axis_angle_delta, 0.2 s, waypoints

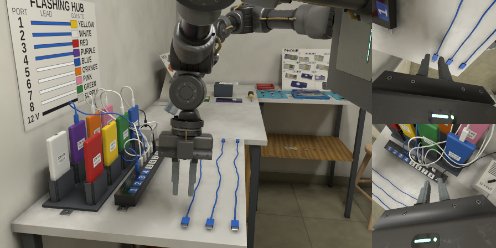R 576 -205 155, 47 36 -80, 67 -74 6, 19. L 496 139 64, 4 14 -99, -99 -8 -5, 22. Base. Camera 416 777 394, 11 -95 -28, -99 -11 0

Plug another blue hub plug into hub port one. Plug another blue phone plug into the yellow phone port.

right position: -1.6 -2.1 -0.8; rotation: -0.30 0.53 0.79 10.7
left position: -0.5 1.2 -0.4; rotation: 0.92 0.20 -0.34 10.2
base: 0.0 0.0 0.0
